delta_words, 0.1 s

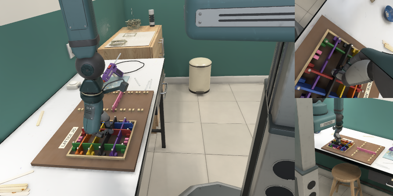R -175 416 537, 11 83 55, -40 54 -74, 0, tips 37 46 120, 21 49 121, 6 40 64. Base. Camera 1219, -4 50 87, 100 8 0

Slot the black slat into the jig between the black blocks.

R down 3 tipaway 0t498500500i500500500m500500500 B500500500
